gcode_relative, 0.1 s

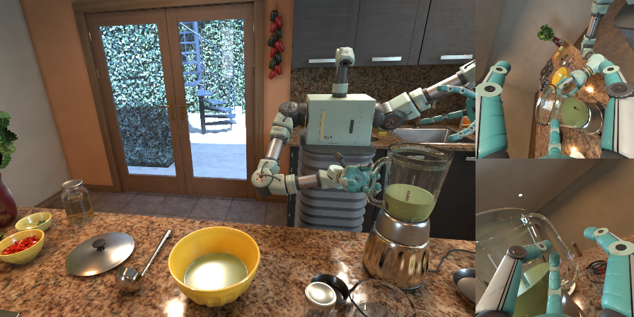R 570 20 316, 90 24 38, 44 -40 -80, 42, tips 0 -14 147, 52 30 147, -12 7 147. L 437 216 475, 7 -98 -19, -91 2 -42, 142, tips 0 82 147, 71 -41 147, -71 -41 147. Camera 1306 -230 666, -91 -17 -37, -17 98 -3

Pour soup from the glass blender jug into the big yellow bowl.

T1 G91 G1 X6.0 Y-0.5 Z2.4 A0.0 B0.0 C-1.3 S41.8
